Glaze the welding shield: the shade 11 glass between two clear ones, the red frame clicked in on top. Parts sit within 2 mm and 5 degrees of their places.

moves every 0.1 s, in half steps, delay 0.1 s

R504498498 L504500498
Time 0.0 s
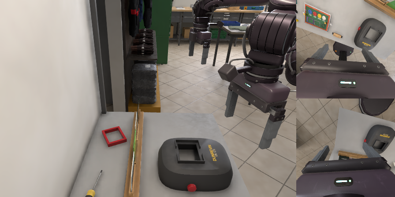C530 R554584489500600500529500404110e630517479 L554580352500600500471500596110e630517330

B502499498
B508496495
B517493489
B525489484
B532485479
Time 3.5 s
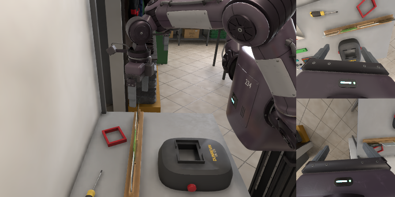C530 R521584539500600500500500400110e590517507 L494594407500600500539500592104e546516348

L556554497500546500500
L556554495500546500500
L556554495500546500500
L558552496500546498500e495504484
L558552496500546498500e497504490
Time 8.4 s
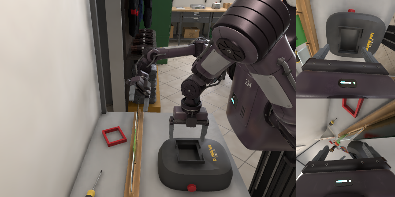C530 R486630452495554416535580549110e564584531 L535634406500600500600500499104e540521342

R480476363510440569500e405490456
R480470367508440571500e409482448
R465464360505438576500e407472442
R490508493502500498500 L489504489 B500500500
hold
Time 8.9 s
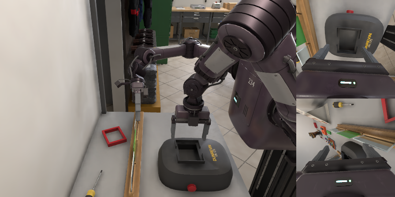C530 R489628434505562422498578562110e551581525 L536633407500600500600500498104e540522342

hold
R496500502
hold
hold
R500500502
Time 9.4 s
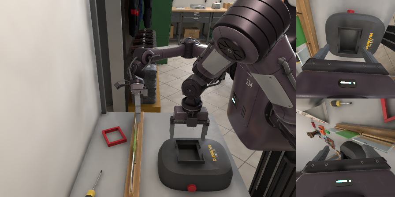C530 R489629434506562422497578562109e551581525 L535633407500600500600500498104e540522343

R508498502496500502460
R512486503498500502460
R514470501498502500460
R510454501498500502500
R506448496500498502460
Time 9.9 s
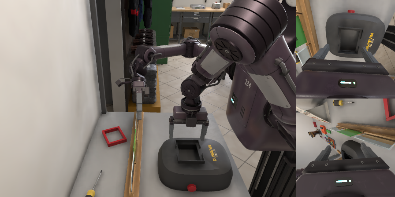C530 R490624435505561421495579561083e554580527 L535634407500600500600500498104e540521343

R501462488502492506460
R499484478503486514460
R500498470505480518460
R500502466507476522460
R498500464505474524472
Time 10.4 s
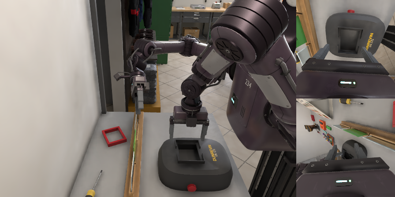C530 R490619429508565424475575561041e549578523 L535634407500600500600500498104e540521343

R500502462505474524500
R500502462507476524500
R500502464507476524500
R498500464505474524500
R498500464505474524500
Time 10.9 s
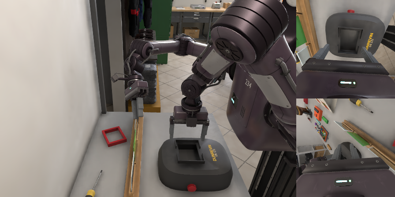C530 R489620419511570430444563554028e540575517 L535634407500600500600500498104e540521343

R498500464505474524500
R498500464504474526500e476478472
R498500464504476526500
R500500464507476524500 L502498498
R498502462507474524500
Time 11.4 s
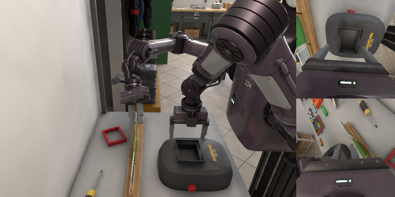C530 R488620409510576436419544540028e534570509 L535633407500600500600500498104e540522343

R498502462505474524500
R498502464505474524500
R498500466505476524500
R498500464505476524500
R498502464505474524500
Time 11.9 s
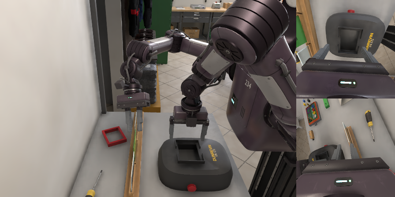C530 R487621399507581441404522519028e528566500 L535633407500600500600500498104e540522343

R496512464505474524500
R496524466507476524500
R498524472505480520500
R499516480503486514500
R503508490
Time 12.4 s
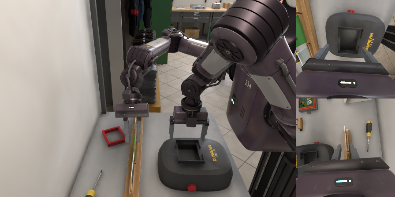C530 R486626391502584446400502499028e524564493 L535634407500600500600500498104e540522343

R502500496500498502500
hold
hold
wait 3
R506498498
hold
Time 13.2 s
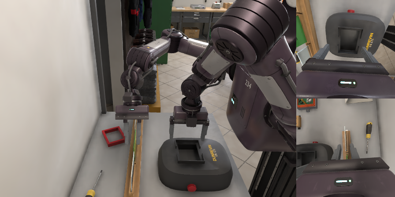C530 R486626391502584446400501498028e524564492 L535633407500600500600500498104e540522343

hold
hold
R502510500
R502522500
R500536500500502500500
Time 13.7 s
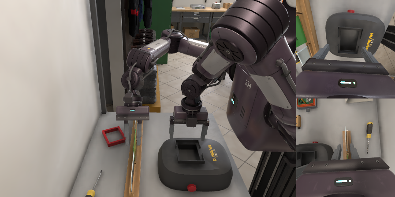C530 R486629391502584446400501498028e524565492 L535633407500600500600500498104e540522343

R500546498
R500550498
R500548498500502502500
R502538498
R502526500
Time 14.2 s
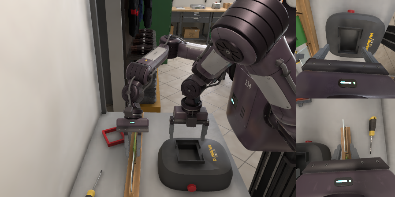C530 R486642390501584446400501500028e523571492 L535634407500600500600500498104e540522343

R502512498
R502502498
hold
R502498500502500500472
hold
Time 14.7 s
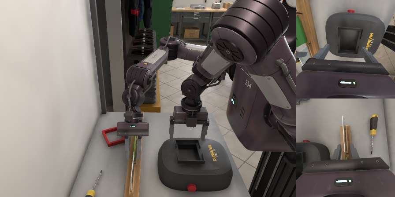C530 R486643390501584446400501500028e523572492 L535633407500600500600500498104e540522343

hold
hold
hold
hold
hold
hold
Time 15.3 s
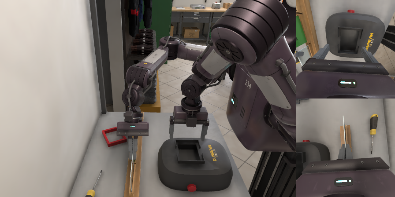C530 R486643390501584447400501500001e523572492 L535634407500600500600500498104e540522343

R502484500 L496494500500502504500
R502466500 L486490501499504510500
R502448500 L474484504499506518500
R504442502498500498500 L464478506501508524500
R507452512497502492500 L459474508500510526500
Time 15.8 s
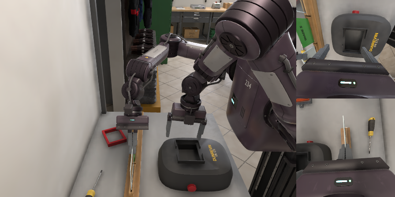C530 R486634391501584446400501500001e524567492 L529630408488599500599512494104e543519345

R508466527495504484500 L458474505498510526500e523478517
R508472539491506475500 L457474507498510526500e523478517
R511472547490506469500 L457474507500510526500e521484513
R511470549490508465500 L457472507500510526500
R511470549490508465500 L458472505498508526500
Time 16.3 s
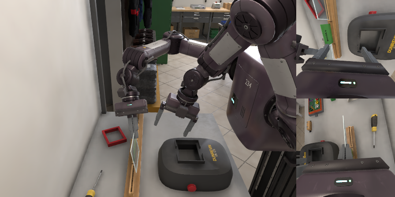C530 R488625402518578439404526505001e528567500 L517623410464593502592536484104e550513348

R511470549490508467500 L460472506498508528500
R511470549488508467500 L460472506500510528500
R511470547488508467500 L460472506500510526500
R511470547490508465500 L460472506500510526500e515492515
R511470547490506467500 L460472506500510526500e513494515
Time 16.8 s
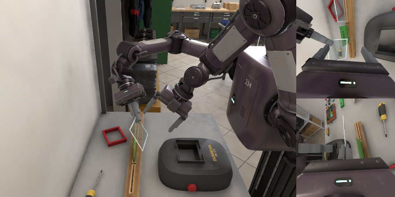C530 R490617416535562430418556508001e532569506 L505616412442581505578558476104e554511352

R509470545490506469500e508486506 L464472506499508524500e498502508
R508476533493506476500e506482504 L472478504499506520500e486508501
R505484520497504484500e502486500 L482486501501504514500e484508497
R503492508 L492492498
L500496498
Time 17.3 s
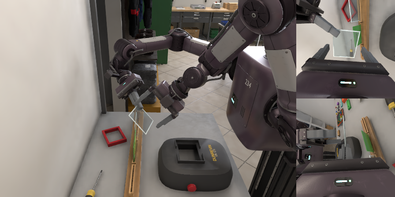C530 R491612424543550425430571508001e534566508 L497611413430571508567569472104e553511353

L504498498500500500500
hold
hold
hold
R504500496
hold
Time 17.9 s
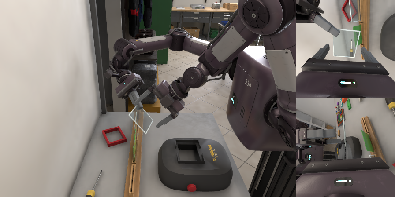C530 R491612424543550425430571508001e534566508 L497611413430571508567569472104e553511353

R504500496
hold
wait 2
L492508500
L484516499
L482520499
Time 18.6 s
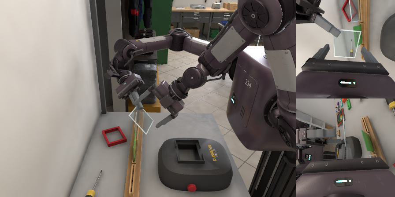C530 R492612424543550425430571508001e534566509 L496612413430571508567569472104e551512354

L484518501
L492510500
hold
hold
L504498498498498500482
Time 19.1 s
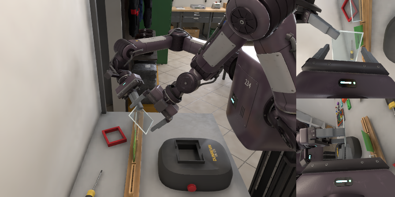C530 R491612424543550425430571508001e534566509 L493615414430571508567569472104e549514355

hold
hold
hold
L502498498502502502494
hold
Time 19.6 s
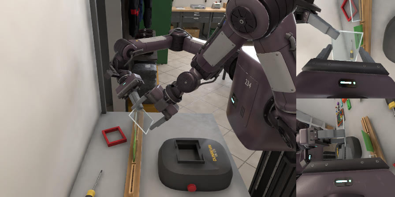C530 R491612424543550425430571508001e534566509 L493615414430571507567568472089e549514356

L502498498500500500500
hold
hold
R504498496500500500527
hold
hold
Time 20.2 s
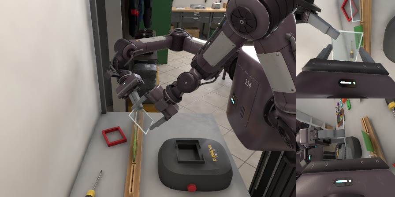C530 R491612424543550425430571508001e534566509 L493615414430571507567569472089e549514355

L502500498
hold
R502500498
R500498502
R491486517
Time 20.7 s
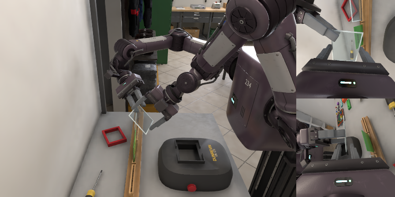C530 R491612424543550425430571508028e534566509 L493616414430571507567569472089e549514356

R484476537500500502500e503452486 L504498498
R484486557503498510500 L506500498
R490500571507494518500 L512504497500498496500
R497518580508492527500 L529514492501494486500
R501530584510492533500 L545526489499490478500
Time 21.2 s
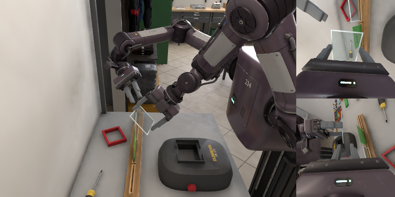C530 R487611441538558428421561507028e538554509 L496617413434575506571565473089e548514355

R505534584512492535500 L557534487500486472500e486508495
R505534584512492535500e534494530 L565538486500484468500e484510493
R503534584512492535500 L567540484500486466500e479516491
R501534584512492535500 L567540484500486466500e475518490
R501532582512492535500 L567540484500484466500e473522490
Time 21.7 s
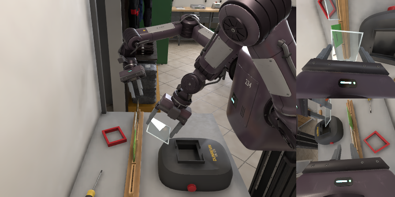C530 R487621466521575437405531506028e550552519 L513628410458591498590541484089e544517353

R501534584512492535500 L567538486498484466500e471526490
R501540582512492533500 L567538486498486466500e471526490
R502546572512492529500e534532528 L565536488500486468500e471526490
R501534550509494521500e521534521 L551526489499488476500
R502516526505498510500 L533516492501492484500
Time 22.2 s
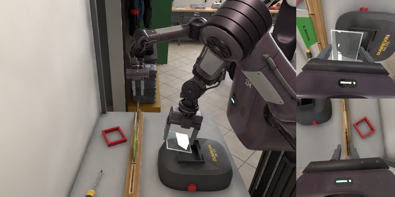C530 R487632486502584446400503500028e561558528 L530638407487599494599513497089e537524350

R502502508502500504500 L516506495500496492500
hold
R502496498 L502498498
hold
hold
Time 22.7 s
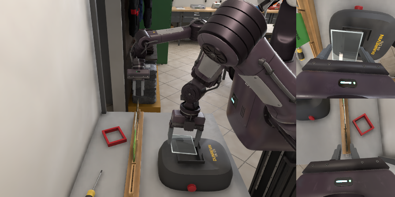C530 R487632488501584446400501500028e562559529 L531639406491599494600509499089e536525350

hold
hold
R502496498
hold
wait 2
R502510496 L510506499
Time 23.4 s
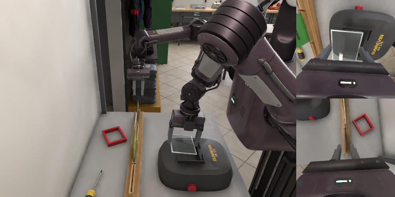C530 R487632488501584446400501500028e562559529 L531639406491599494600509499089e536525350

R502524496 L520512497
R504540498500500502500e496524504 L530518498
R504548498e494528504 L532520498
R504536498 L524514497500500498500
R502518498 L510506499
